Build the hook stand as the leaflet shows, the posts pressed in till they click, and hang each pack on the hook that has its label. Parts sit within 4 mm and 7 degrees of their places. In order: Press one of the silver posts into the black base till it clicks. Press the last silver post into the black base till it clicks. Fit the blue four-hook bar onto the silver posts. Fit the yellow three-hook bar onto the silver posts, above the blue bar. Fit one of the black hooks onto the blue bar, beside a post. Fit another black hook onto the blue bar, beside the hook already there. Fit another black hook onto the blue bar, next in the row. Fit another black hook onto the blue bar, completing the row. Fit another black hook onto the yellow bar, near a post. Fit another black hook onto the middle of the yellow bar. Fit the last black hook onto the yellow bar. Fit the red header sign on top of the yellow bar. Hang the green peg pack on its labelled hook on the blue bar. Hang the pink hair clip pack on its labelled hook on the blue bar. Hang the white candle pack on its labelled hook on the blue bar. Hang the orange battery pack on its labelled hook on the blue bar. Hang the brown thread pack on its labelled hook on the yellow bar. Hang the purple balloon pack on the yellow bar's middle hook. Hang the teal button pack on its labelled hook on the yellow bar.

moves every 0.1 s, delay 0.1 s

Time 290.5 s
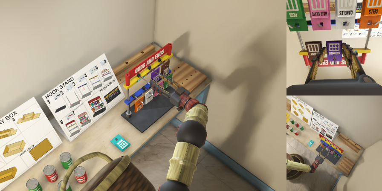C551 R521811525428499570430500428060e545744400

R515499481499500500500
R520501471498500498500
R515505467495500495500
R499511469491500490500
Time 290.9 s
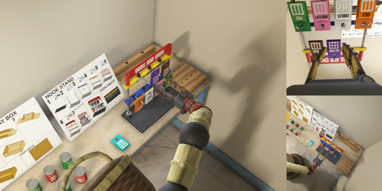C551 R528812516429502570430500429060e547740393

R484515473488499487500
R476517476487499486500
R476517478487499486500
R476517478487499486500
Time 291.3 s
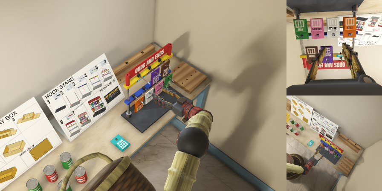C551 R521819505431526567430500428060e541732383

R477516478486500486500
R476516477486500486500
R476516477487499486500
R477516477487499486500
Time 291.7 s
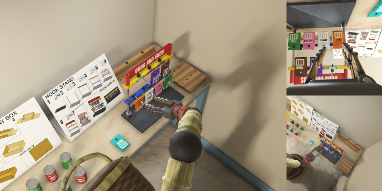C551 R511827496439552560430500428060e533724375

R477517477486499486500
R477516477486499486500
R477516478487500486500
R477516478487500487500
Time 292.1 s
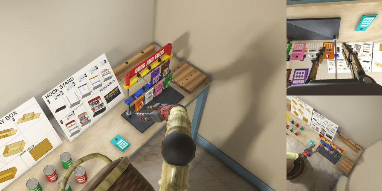C551 R501835487451574547431501427060e527718372

R476516477487499487500
R477516477487499486500
R477516477487500486500
R477516477486500487500
